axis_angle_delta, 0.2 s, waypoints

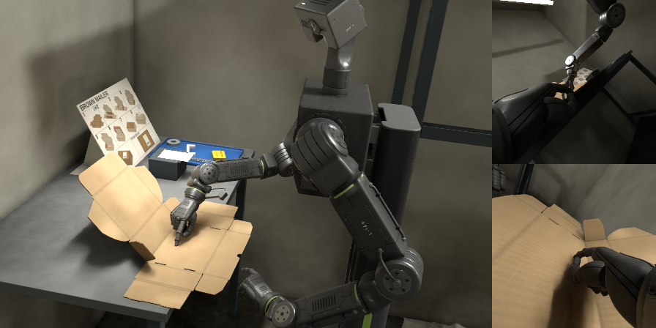R 426 -65 858, 1 17 -99, 37 91 16, 0, tips 28 65 79, 24 94 101, 4 34 54, -8 31 50, -19 32 45. L 210 89 821, 50 -54 -68, -48 49 -73, 0, tips 27 -66 79, 24 -92 101, 4 -33 54, -8 -31 50, -18 -31 46. Base. Camera 82 1271 1699, 12 -91 -39, -98 -16 7

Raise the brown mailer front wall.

right position: -0.1 -0.1 -0.6; rotation: -0.86 0.25 -0.45 1.5; thumb: 0.0 0.0 0.0; index: -0.1 -1.4 0.4; middle: 0.0 0.0 0.0; ring: 0.0 0.0 0.0; little: 0.0 0.0 0.0
left position: 2.1 -2.2 -2.1; rotation: 0.23 -0.48 -0.84 4.7; thumb: 0.1 0.0 0.1; index: 0.0 -0.1 0.0; middle: 0.0 0.0 0.0; ring: 0.0 0.0 0.1; little: 0.0 0.0 0.0
base: 0.0 0.0 0.0
